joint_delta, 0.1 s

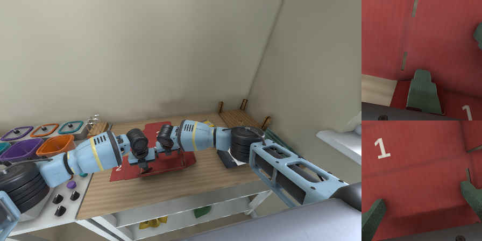R joints 81 10 -94 69 62 -71 65, 543 -29 877, 25 0 -97, 1 -100 0, 110. L joints 78 22 -88 85 71 -83 65, 466 90 888, 0 0 -100, 2 -100 0, 0. Torso joints 512. Base. Camera 102 -17 1450, 78 -15 -61, -19 -98 0

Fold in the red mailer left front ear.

R489495495482497514493501 L497495499505493502511501 T499 B500500500
